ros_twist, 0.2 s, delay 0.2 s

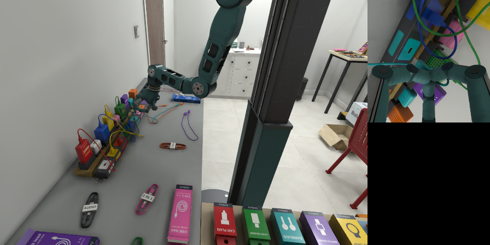R 505 -182 98, 76 4 -65, 65 3 76, 1, tips 0 -6 134, 8 5 137, -9 5 136. Base. Camera 210 721 580, 3 -85 -53, -100 -4 1

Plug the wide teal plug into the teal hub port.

twist: {linear: {x: 0.002, y: -0.001, z: -0.003}, angular: {x: -0.01, y: -0.02, z: -0.01}}
gripper: {position: 0.000}
thumb: {thumb_x: 0.000, thumb_y: 0.000, thumb_z: 0.000}
index: {index_x: 0.000, index_y: 0.000, index_z: 0.000}
middle: {middle_x: 0.000, middle_y: 0.000, middle_z: 0.000}
cmd_vel: {linear: {x: 0.000, y: 0.000}, angular: {z: 0.00}}
